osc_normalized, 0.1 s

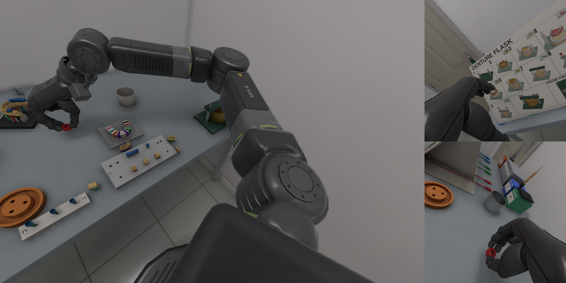R 588 -168 827, 6 2 -100, 62 78 6, 14, tips 15 32 124, 24 61 125, 6 61 125, -10 41 60, -21 40 55. L 399 363 969, 34 0 -94, -94 0 -34, 96, tips 15 12 123, 21 -106 124, 4 -106 125, -13 -107 122, -28 -104 102. Base. Head -60 43. Camera 156 -70 1200, 19 -63 -75, -84 -50 21

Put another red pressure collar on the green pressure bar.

[-0.081, -0.105, 0.026, -0.010, -0.101, 0.000, 0.99, 0.000, 0.000, 0.000, 0.000, 0.000, 0.000, 0.000, 0.000, 0.000, 0.000, 0.000, 0.000, 0.000, 0.000, 0.000, -0.002, -0.002, 0.002, 0.000, 0.000, 0.000, -1.00, 0.000, 0.000, 0.000, 0.000, 0.000, 0.000, 0.000, 0.000, 0.000, 0.000, 0.000, 0.000, 0.000, 0.000, 0.000, 0.000, 0.000, 0.000, 0.000, 0.000]
